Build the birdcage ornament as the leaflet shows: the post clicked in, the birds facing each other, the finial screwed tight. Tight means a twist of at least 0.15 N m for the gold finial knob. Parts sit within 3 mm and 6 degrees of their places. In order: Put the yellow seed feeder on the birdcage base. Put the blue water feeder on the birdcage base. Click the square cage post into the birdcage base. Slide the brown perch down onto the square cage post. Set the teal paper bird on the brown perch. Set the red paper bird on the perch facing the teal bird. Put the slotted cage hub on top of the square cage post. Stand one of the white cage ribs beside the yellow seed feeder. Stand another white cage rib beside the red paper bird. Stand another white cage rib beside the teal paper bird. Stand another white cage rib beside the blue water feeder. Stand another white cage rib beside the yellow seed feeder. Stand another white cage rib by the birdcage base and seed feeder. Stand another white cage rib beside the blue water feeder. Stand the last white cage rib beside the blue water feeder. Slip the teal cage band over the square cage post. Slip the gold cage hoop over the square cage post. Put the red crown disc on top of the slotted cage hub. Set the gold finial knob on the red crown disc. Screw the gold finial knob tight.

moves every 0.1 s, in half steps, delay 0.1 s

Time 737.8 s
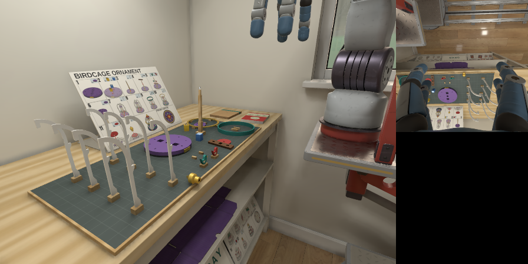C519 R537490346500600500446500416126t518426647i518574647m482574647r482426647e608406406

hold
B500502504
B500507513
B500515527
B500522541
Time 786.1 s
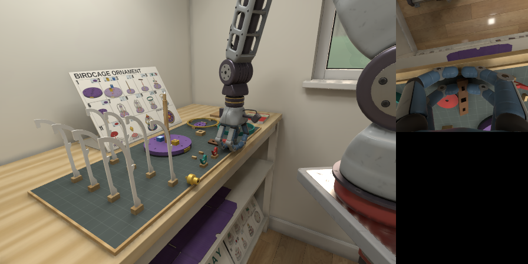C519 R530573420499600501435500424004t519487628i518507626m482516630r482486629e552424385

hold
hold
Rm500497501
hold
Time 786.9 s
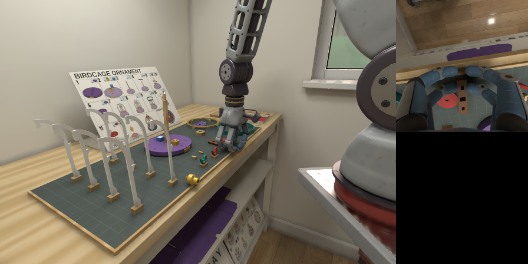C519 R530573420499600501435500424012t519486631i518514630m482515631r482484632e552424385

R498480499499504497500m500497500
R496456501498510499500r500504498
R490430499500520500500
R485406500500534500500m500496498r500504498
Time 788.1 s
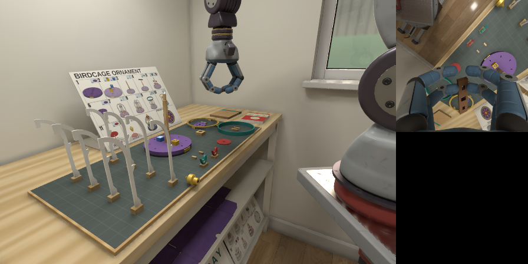C519 R518524419500600500402500483012t519486631i518514630m482515632r482486630e567408357

R382488495497552501500
R375498492499552502500m500494495
R375500492499552502500
R375502492499550502500m500493496
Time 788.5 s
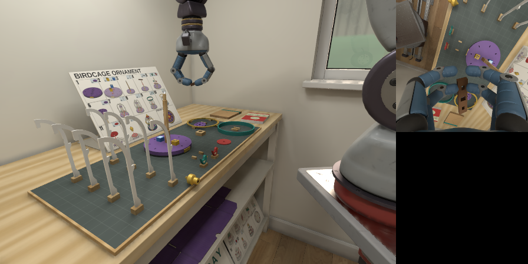C519 R495519417500600499402500520012t519486631i518514630m482515631r482485630e557412360

R387504494499544502500m500493496
R409510495499536502500
R440514498499526502500r500505499
R469514499499514502500
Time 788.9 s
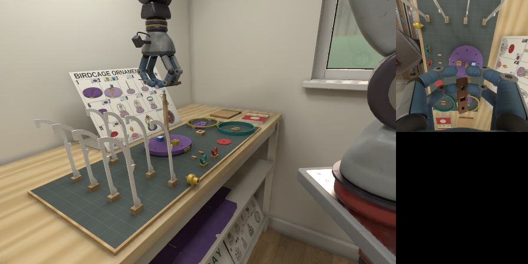C519 R472520415499600499413500549012t519486631i518514630m482515630r482485631e543418365

R487510500m500492496r500505498
hold
hold
Rr500506498
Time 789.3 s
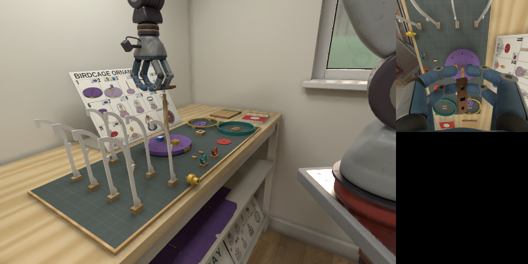C519 R468522415499600498416500555012t519486631i518514630m482515630r482485631e539420366

hold
R500500500502500501500m500492496r500506497
R500500500504500499500
R501500498508498496500r500507497
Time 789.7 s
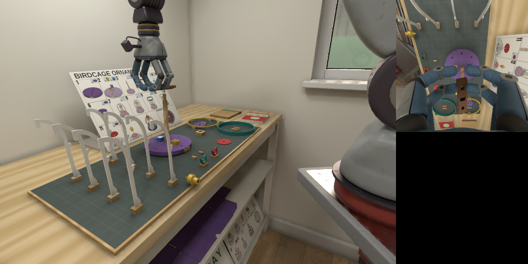C519 R468522415498600499416499555012t519486631i518514630m482515631r482485631e540420366

R501500498508498496500m500491496
R499500497505498497500
R498500499503498499500
hold
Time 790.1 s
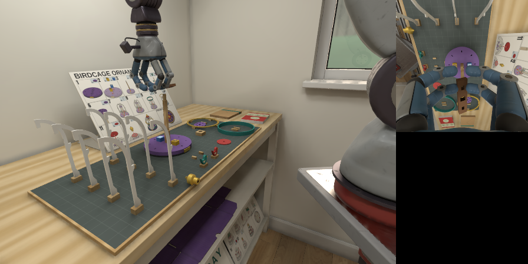C519 R468522415500600503416498554012t519486631i518514630m482515631r482485631e539420365

hold
Rm500491495r500507497
R501502503
R501504503r500508497
R501506503
R500508500
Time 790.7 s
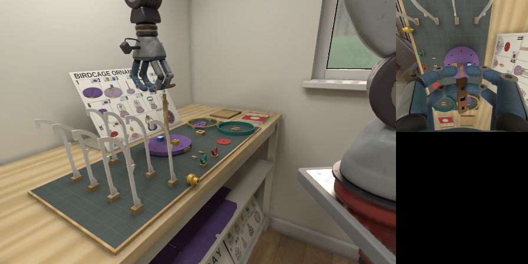C519 R468523415500600504415498553012t519486631i518514630m482515631r482485631e539420365

R500510500m500490494
R500512500
R500510500
R500510500
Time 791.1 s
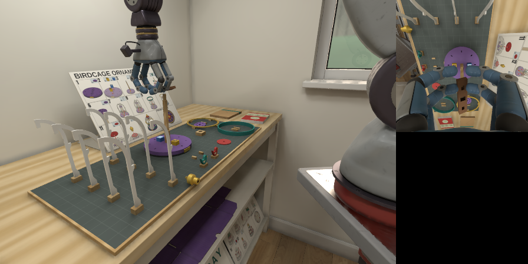C519 R468525416500600504415498553012t519486631i518514630m482515631r482485631e538421365

R500510500
R500512500r500508497
R500512500m500490493
R500512500
